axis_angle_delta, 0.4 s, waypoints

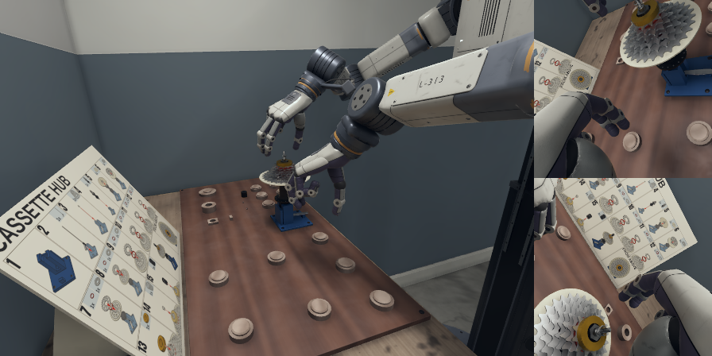R 545 8 1041, 20 -15 -97, 75 66 5, 79, tips 15 1 124, 24 94 125, 6 95 125, -10 40 66, -21 39 59. L 462 178 963, 0 0 -100, -91 42 0, 61, tips 15 -8 124, 24 -85 125, 6 -85 125, -10 -40 66, -21 -39 60. Base. Camera 488 693 1210, 13 -93 -34, -99 -13 -5

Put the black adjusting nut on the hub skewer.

right position: 3.2 -3.5 -1.7; rotation: 0.19 0.02 -0.98 15.8; gripper: 4.4; thumb: 0.0 1.9 0.0; index: 0.0 -1.9 0.0; middle: 0.0 -1.9 0.0; little: -0.1 0.0 -0.1
left position: 0.0 0.0 0.0; gripper: 6.2; thumb: 0.0 0.1 0.0; index: 0.0 0.0 0.0; middle: 0.0 0.0 0.0; ring: 0.0 0.0 -0.1; little: 0.0 0.0 0.0
base: 0.0 0.0 0.0
